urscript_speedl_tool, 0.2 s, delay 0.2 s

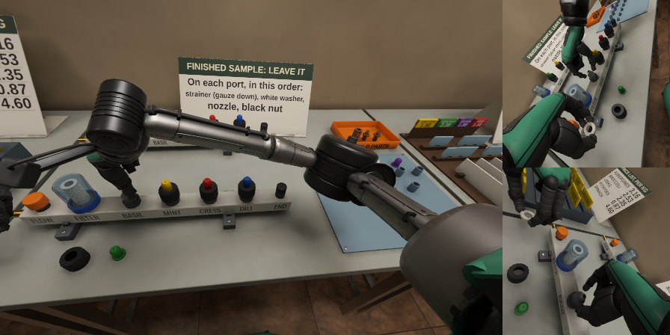R -239 315 252, 0 100 0, -81 0 59, 13, tips 15 27 125, 15 67 126, 7 43 71, -10 41 63, -22 40 57. L -392 291 148, 1 100 0, -63 1 -78, 18, tips 15 -29 124, 24 -63 126, 6 -63 125, -10 -42 57, -22 -41 52. Base. Head -19 36. Camera 408, 3 69 72, 100 -5 0

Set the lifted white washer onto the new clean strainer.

speedl(in_tool([-0.012, -0.015, -0.124, 0.00, 0.00, 0.00]), a=5) # right
rq_move(221) # right
set_thumb([0.000, 0.000, 0.000]) # right
set_index([0.000, 0.000, 0.000]) # right
set_middle([0.000, 0.000, 0.005]) # right
set_ring([0.000, -0.001, 0.007]) # right
set_little([0.005, -0.003, 0.008]) # right
speedl(in_tool([0.022, -0.052, -0.011, 0.00, 0.00, 0.00]), a=5) # left
rq_move(246) # left
set_thumb([0.000, 0.000, 0.000]) # left
set_index([0.000, 0.000, 0.000]) # left
set_middle([0.000, 0.000, 0.000]) # left
set_ring([0.000, 0.000, 0.000]) # left
set_little([0.000, 0.000, 0.000]) # left
set_base([0.000, 0.000, 0.00])
set_head([0.00, 0.00])
